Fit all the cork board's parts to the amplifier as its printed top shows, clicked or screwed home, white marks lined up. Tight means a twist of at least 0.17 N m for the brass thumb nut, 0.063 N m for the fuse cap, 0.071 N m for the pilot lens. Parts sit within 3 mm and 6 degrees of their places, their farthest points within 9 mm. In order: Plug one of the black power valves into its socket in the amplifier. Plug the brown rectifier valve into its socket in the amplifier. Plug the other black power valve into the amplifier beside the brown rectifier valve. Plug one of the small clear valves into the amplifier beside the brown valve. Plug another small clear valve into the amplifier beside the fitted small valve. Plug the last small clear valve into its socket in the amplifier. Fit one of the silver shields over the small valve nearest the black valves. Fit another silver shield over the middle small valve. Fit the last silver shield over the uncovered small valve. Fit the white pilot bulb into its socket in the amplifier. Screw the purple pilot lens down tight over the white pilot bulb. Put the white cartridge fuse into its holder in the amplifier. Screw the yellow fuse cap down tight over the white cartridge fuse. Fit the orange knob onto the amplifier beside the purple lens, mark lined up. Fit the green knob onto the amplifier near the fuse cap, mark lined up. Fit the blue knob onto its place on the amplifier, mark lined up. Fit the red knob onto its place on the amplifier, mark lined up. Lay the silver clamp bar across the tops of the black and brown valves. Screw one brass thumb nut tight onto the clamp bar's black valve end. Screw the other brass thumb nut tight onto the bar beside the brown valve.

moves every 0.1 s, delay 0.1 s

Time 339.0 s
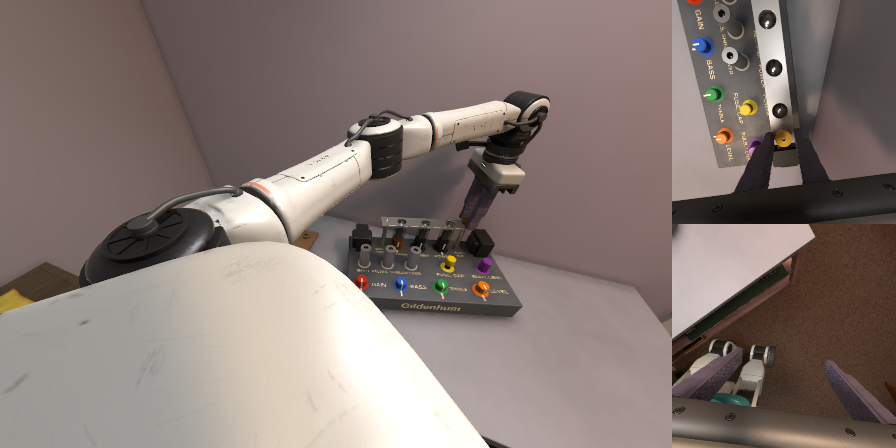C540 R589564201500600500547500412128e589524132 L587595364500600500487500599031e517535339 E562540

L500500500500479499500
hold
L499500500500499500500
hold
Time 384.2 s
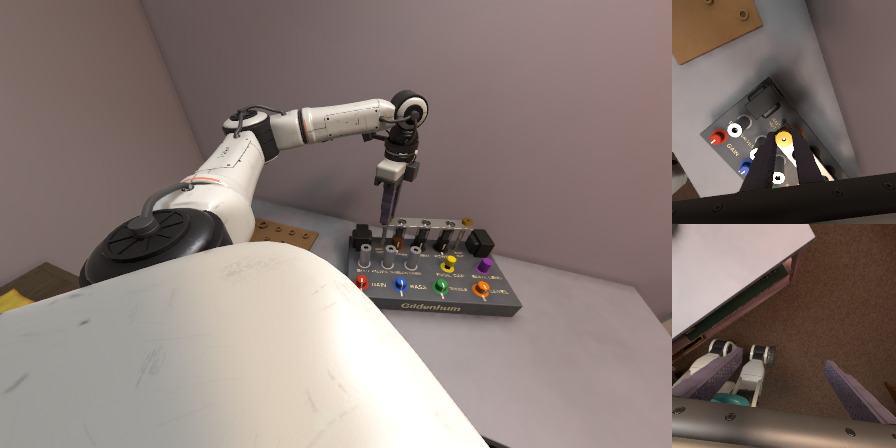C540 R589564201500600500547500412128e589524132 L535595367500600500555500583023e462537356 E562540

hold
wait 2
L500500500500507500500
L500500500500517500500
L500500500500533500500
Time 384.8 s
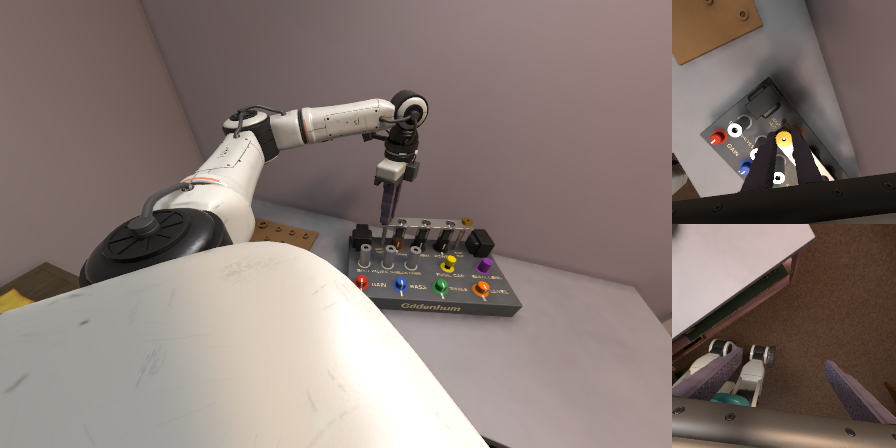C540 R589564201500600500547500412128e589524132 L535595367500600500558500581023e461537356 E562540

L500500500500548500500
L500500500500555500500
L500501500500556500500
L500501500500555500500
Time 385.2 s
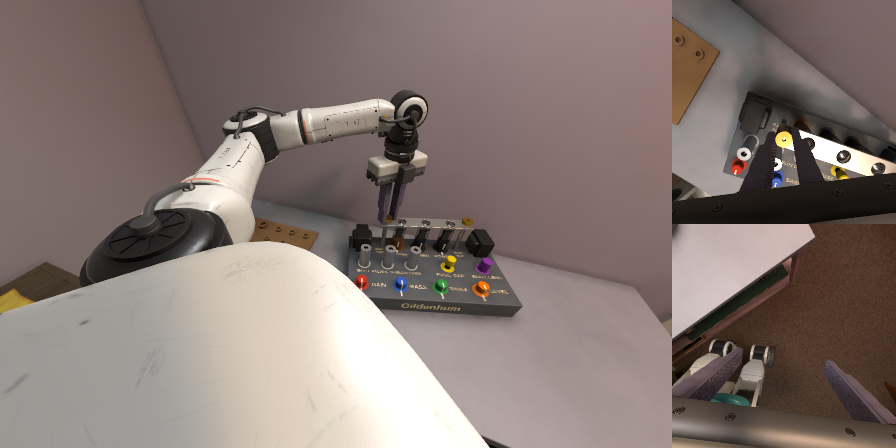C540 R589564201500600500547500412128e589524132 L535595367500600500598500522024e461538356 E562540

L500500500500551500500
L500500500500533500500
hold
L500500499500503500500
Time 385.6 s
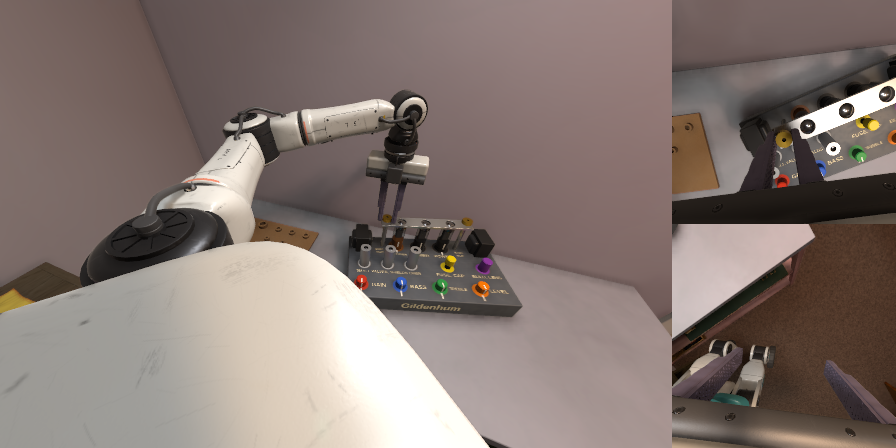C540 R589564201500600500547500412128e589524132 L535595367500600500593500464024e461538356 E562540

hold
hold
L500500500500508500500
L500500500500517500500e500497499
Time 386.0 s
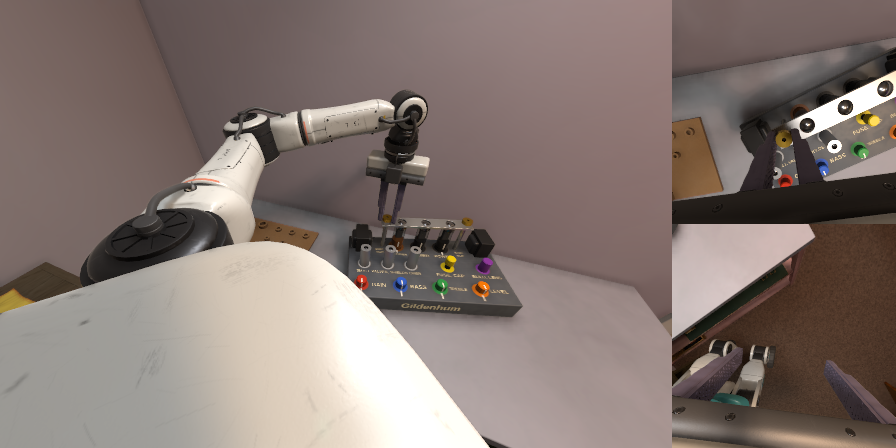C540 R589564201500600500547500412128e589524132 L535595367500600500592500462024e461538356 E562540

L500500500500528500500
L500500500500537500500
L500500500500541500500
L500500500500541500500
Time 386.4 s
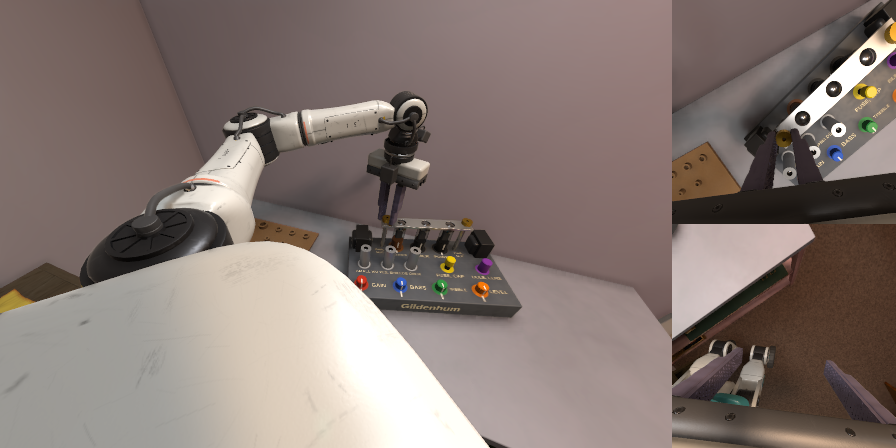C540 R589564201500600500547500412128e589524131 L535595367500600500572500430023e461538356 E562540

L500500500500526500500
L500500500500510500500
hold
hold
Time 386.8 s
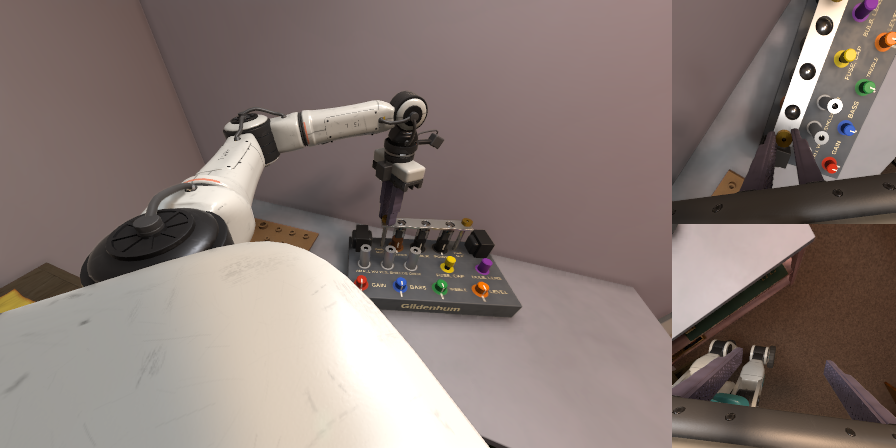C540 R589564201500600500547500412128e589524131 L535595367500600500540500408024e461538356 E562540

L500500500500500500510
L500500500500500500507
hold
hold
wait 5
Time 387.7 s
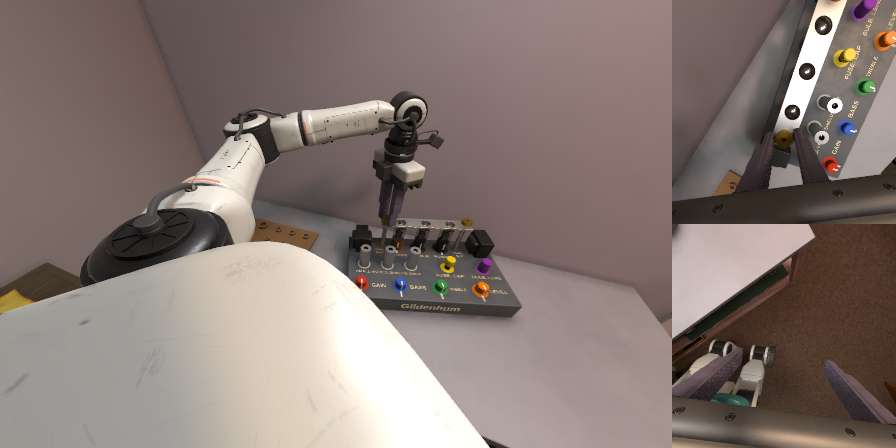C540 R589564201500600500547500412128e589524131 L535595367500600500540500408031e461538356 E562540

hold
L500500500500497500500
L500500500500480500500
L500500500500463500500
Re500501500 L500500500500455500500e499497500
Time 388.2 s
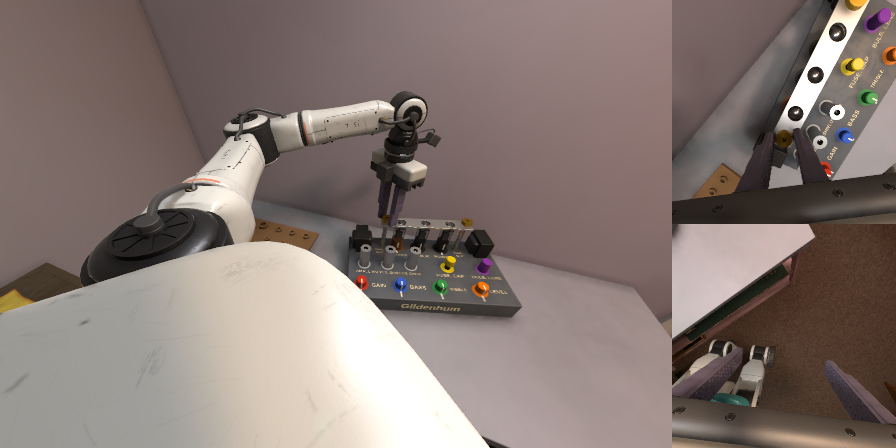C540 R589564201500600500547500412128e589524131 L535595367500600500564500423031e461538356 E562540

L500500500500454500500
L500499500500453500500
L500500500500453500500
L500500500500454500500
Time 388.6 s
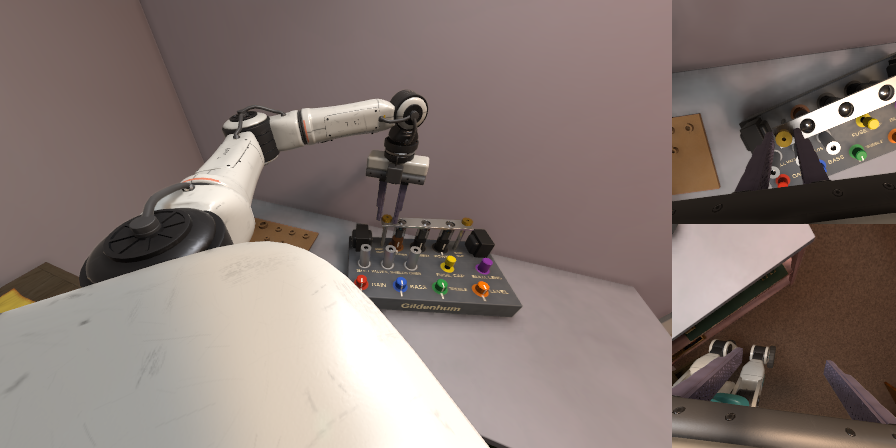C540 R589564201500600500547500412128e589524132 L535595367500600500599500484031e461537356 E562540

L500500500500454500500
L500500500500453500500
L500500500500453500500
L500500500500454500500e500498499
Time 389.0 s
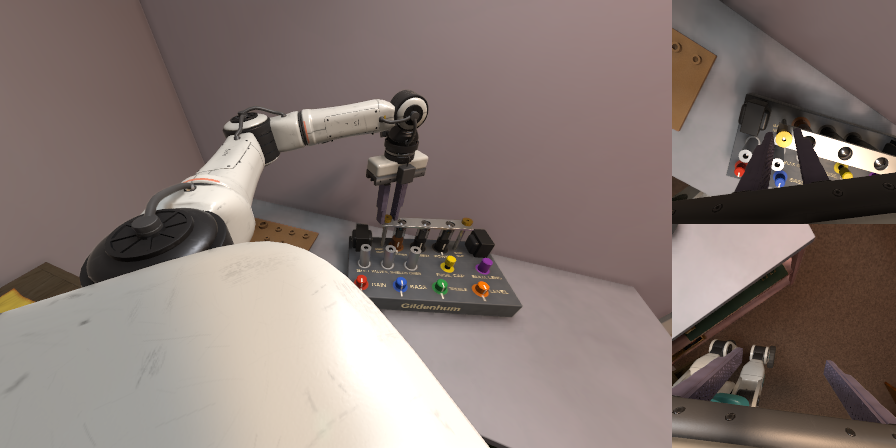C540 R589564201500600500547500412128e589524132 L535595367500600500589500545031e462538356 E562540

L500500500500457500469
L500500500500471499500
L500500500500487499500
L500500500
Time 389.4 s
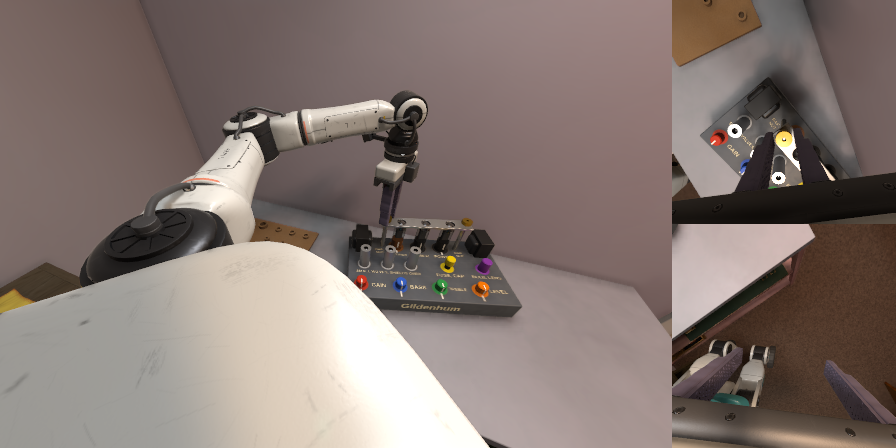C540 R589564201500600500547500412128e589524131 L535595367500600500554500584031e461538356 E562540

hold
hold
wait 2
L500501500500507500500
L500501500500518500500
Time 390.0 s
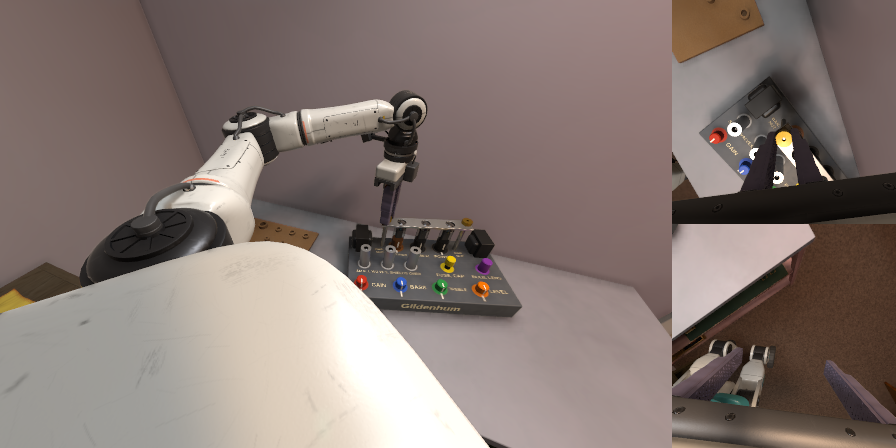C540 R589564201500600500547500412128e589524132 L535595367500600500556500583023e461538356 E562540

L500501500500533501500
L500501500500548501500
L500500500500555500500
Re500500501 L500500500500556500500e499497500
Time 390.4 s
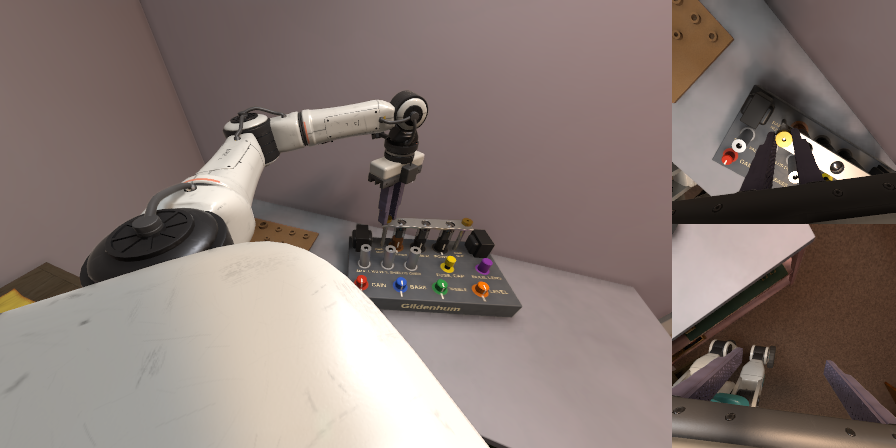C540 R589564201500600500547500412128e589524132 L535595367500600500591500541024e461538356 E562540

L500500500500555500500
L500500500500550500500
L500500500500532500500
L500500500500512500500
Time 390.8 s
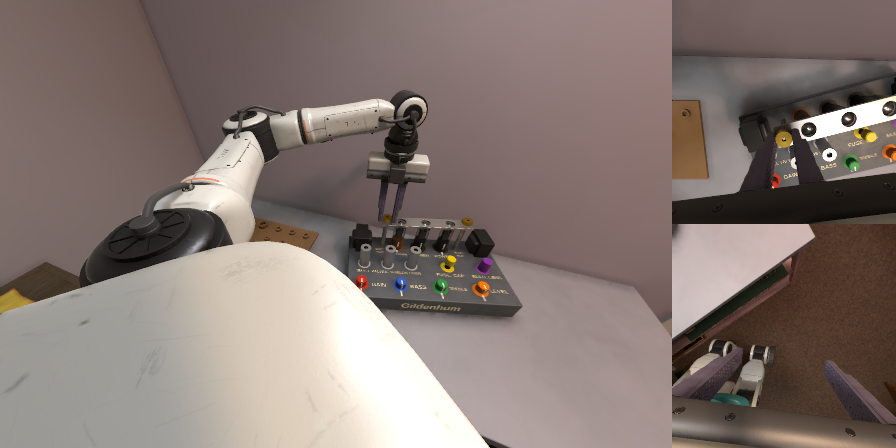C540 R589564201500600500547500412128e589524132 L535595367500600500595500468024e461537356 E562540

hold
hold
L500500500500521500500
L500500500500538500500
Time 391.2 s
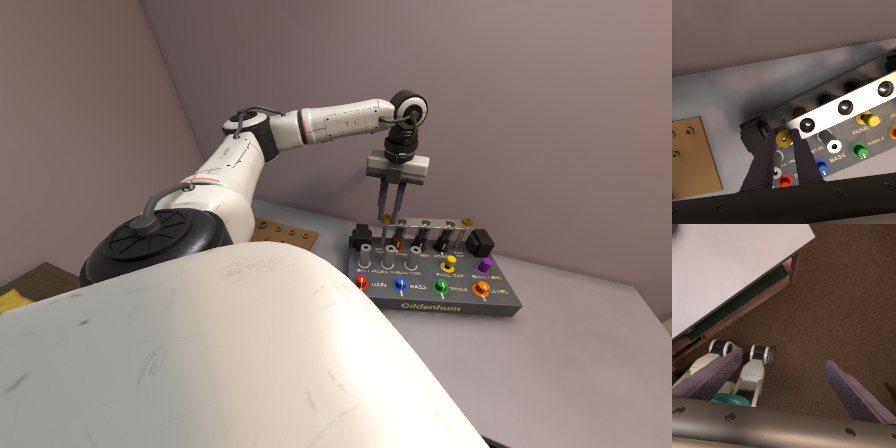C540 R589564201500600500547500412128e589524132 L535595367500600500591500460024e461537356 E562540

L500500500500527500500
L500500500501509500500
hold
L500500500500502500500
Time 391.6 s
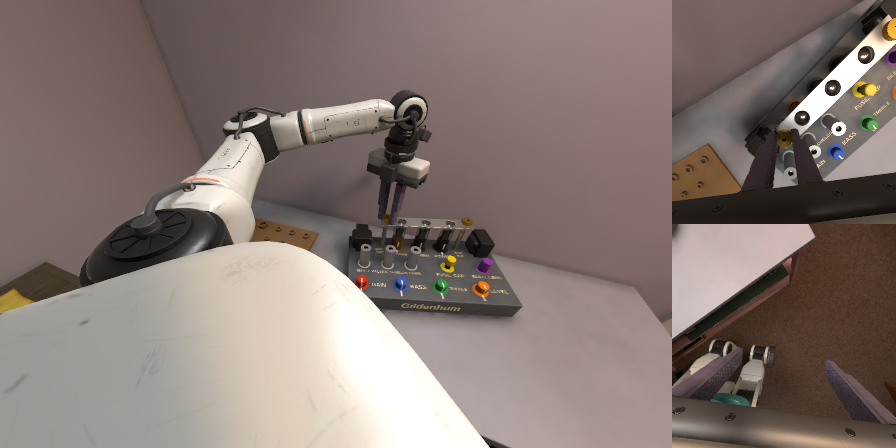C540 R589564201500600500547500412128e589524132 L535595367500600500575500433023e461538356 E562540

hold
hold
L500500500500501500510
hold
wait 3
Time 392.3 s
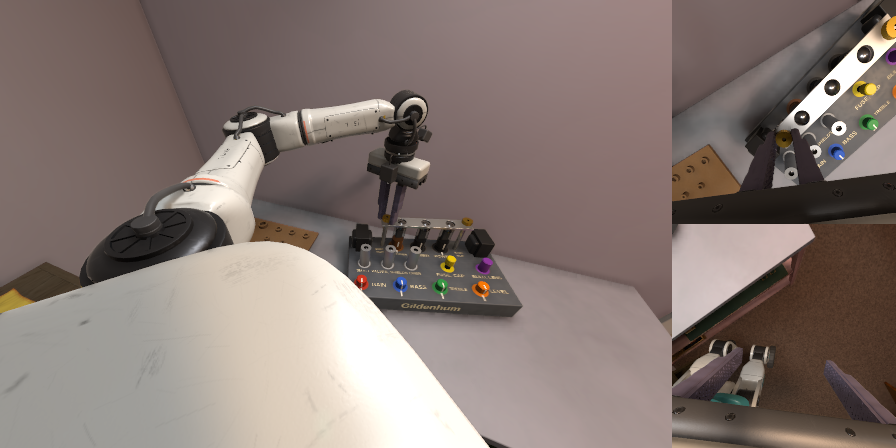C540 R589564201500600500547500412128e589524132 L535595367500600500574500433032e461538356 E562540

hold
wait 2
L500493499500499500500
L501486498500495500540
L504481495500480500540
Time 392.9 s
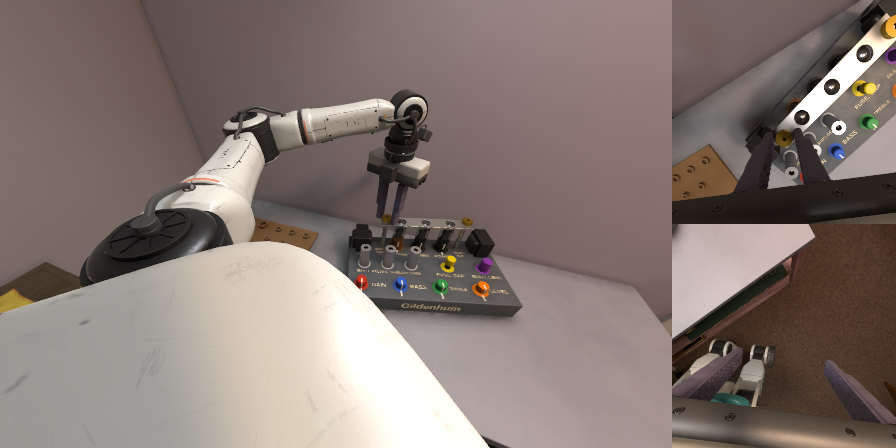C540 R589564201500600500547500412128e589524131 L535593367500600500575500434032e462537356 E562540

L507480492500464500540
L509481489500456500540e510492500
L509484488500455500540e511491500
L509487488499455500540
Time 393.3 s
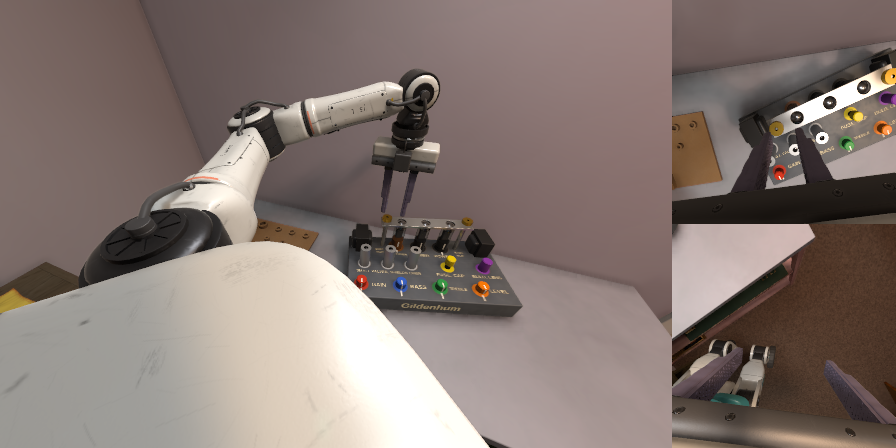C540 R589564201500600500547500412128e589524132 L538585364500600500596500473047e465535357 E562540

L509489489499455500540
L509489489500455500540
L509490489500455500520
L508490489500455500500
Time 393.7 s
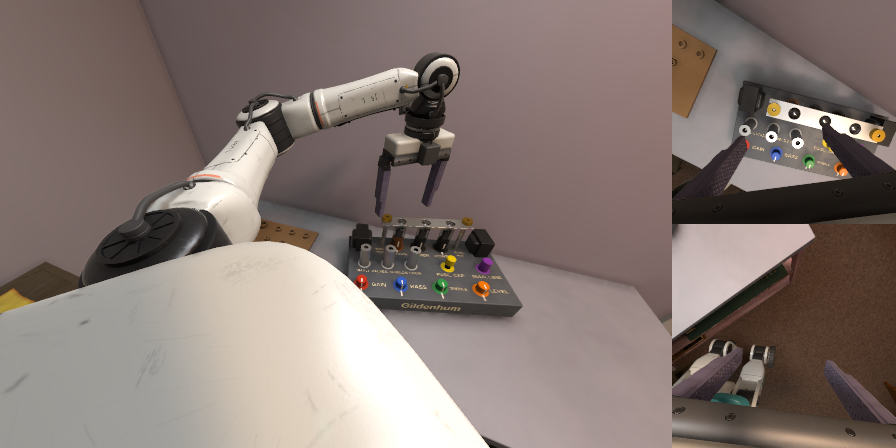C540 R589564201500600500547500412128e589524132 L542579358500600500588500548128e471532356 E562540

L508491489500455500500
L509491489500455499500e508494499
L509491490500455499500e508493499
L508491489499455500500e509492498
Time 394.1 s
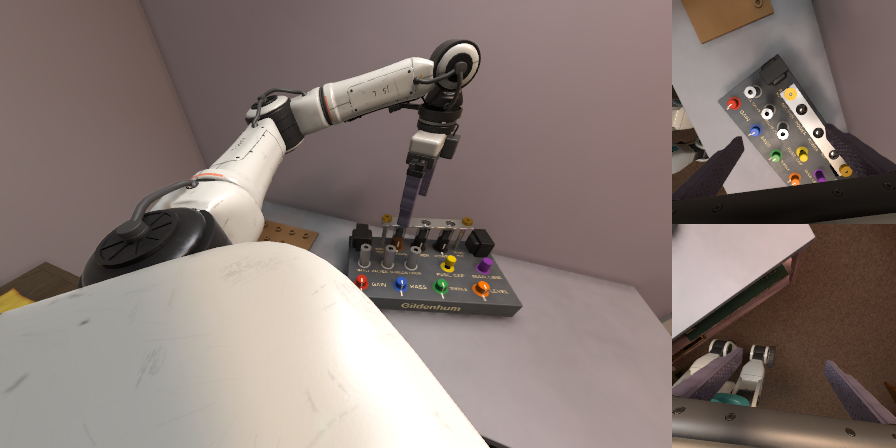C540 R589564201500600500547500412128e589524131 L546575353500600501537499593128e475530356 E562540

L508491489499455500500
L509491490500455500500
L509491489500455500500e508491498
L509491488500455500500e508487497
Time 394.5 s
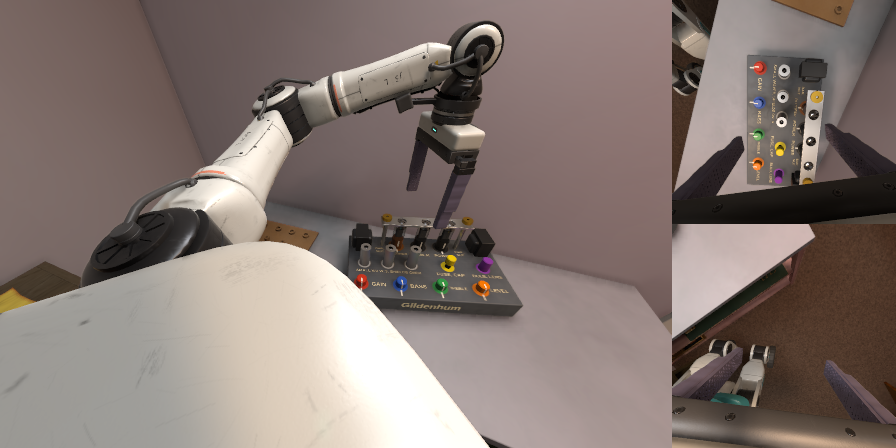C540 R589563201500600500547500412128e589523132 L550571349500600500470500595128e479526355 E562540

L509491488500455500500e510486496
L510491488500455500500
L511491487500456500500
L512492485500456500500
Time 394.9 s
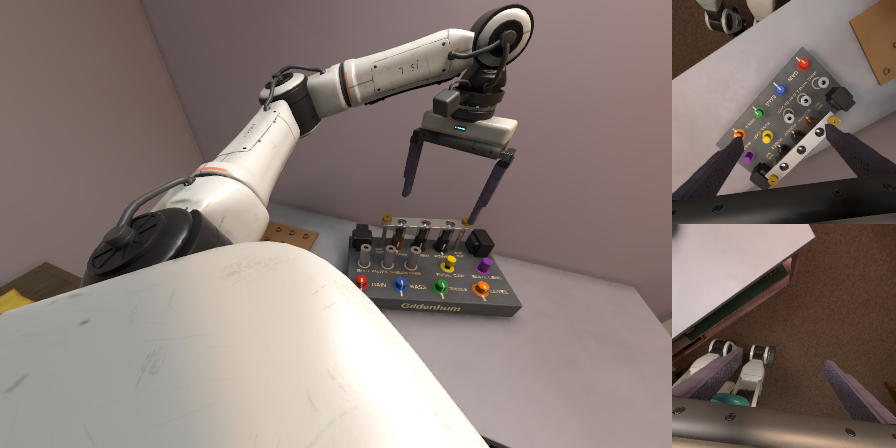C540 R589564201500600500547500412128e589524132 L554567343500600500416500554128e484522353 E562540

L512495484500457500500
L510501487500465499500
L506507492500475499500
L503506497499486500500
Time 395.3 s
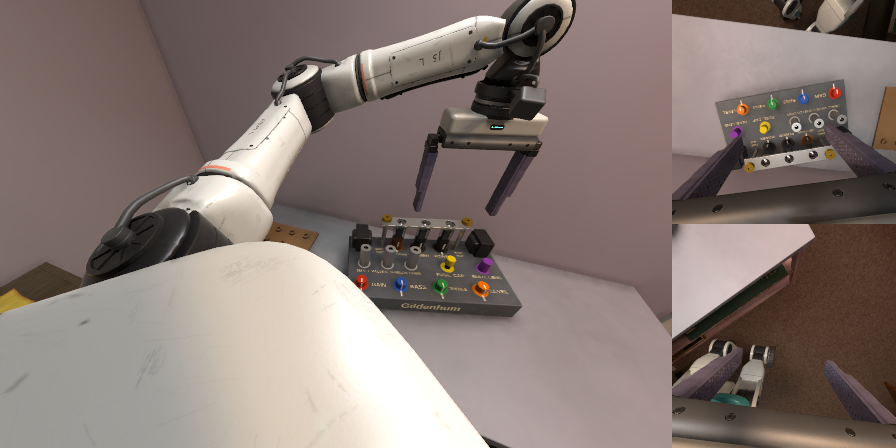C540 R589564201500600500547500412128e589524132 L558566338500600500400500504128e488520352 E562540

L501502499
L500500500500500500500
hold
hold
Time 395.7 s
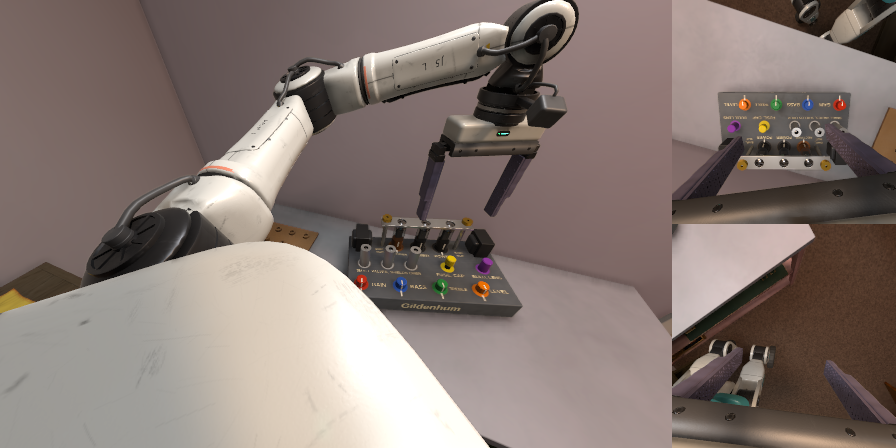C540 R589564201500600500547500412128e589524132 L559567337500600500400500492128e489521352 E562540

hold
hold
hold
hold
